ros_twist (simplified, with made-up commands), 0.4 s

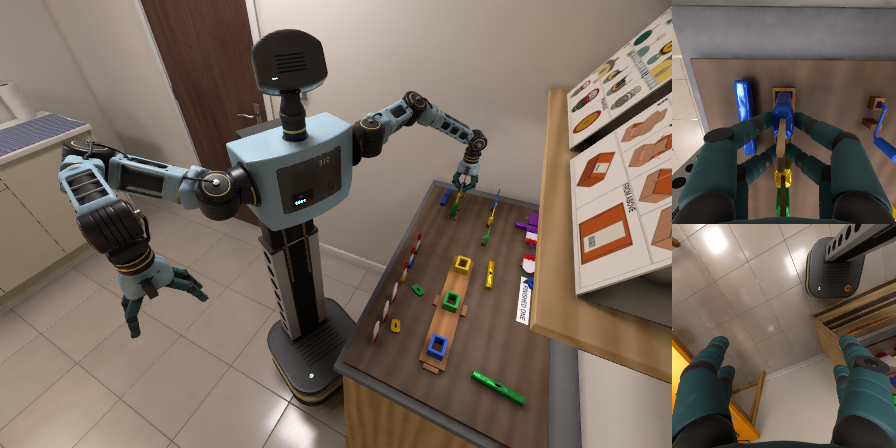R 223 -429 1197, 0 0 -100, 0 100 0, 112, tips 19 -66 131, 19 66 131, -19 66 131, -19 -66 131. L 150 726 942, 0 0 -100, 91 42 0, 14, tips 19 14 130, 19 -16 131, -19 -6 127, -19 6 127. Base. Camera 725 -353 1725, -62 43 -66, 60 80 -3

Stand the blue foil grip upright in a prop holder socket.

right_twist: {linear: {x: 0.000, y: 0.000, z: 0.000}, angular: {x: 0.00, y: 0.00, z: 0.00}}
right_gripper: {position: 0.112}
right_thumb: {thumb_x: 0.000, thumb_y: 0.000, thumb_z: 0.000}
right_index: {index_x: 0.000, index_y: 0.000, index_z: 0.000}
right_middle: {middle_x: 0.000, middle_y: 0.000, middle_z: 0.000}
right_ring: {ring_x: 0.000, ring_y: 0.000, ring_z: 0.000}
left_twist: {linear: {x: 0.007, y: -0.009, z: 0.143}, angular: {x: 0.00, y: 0.00, z: 0.00}}
left_gripper: {position: 0.000}
left_thumb: {thumb_x: 0.000, thumb_y: 0.000, thumb_z: 0.000}
left_index: {index_x: 0.000, index_y: 0.000, index_z: 0.000}
left_middle: {middle_x: 0.000, middle_y: 0.000, middle_z: 0.000}
left_ring: {ring_x: 0.000, ring_y: 0.000, ring_z: 0.000}
cmd_vel: {linear: {x: 0.000, y: 0.000}, angular: {z: 0.000}}
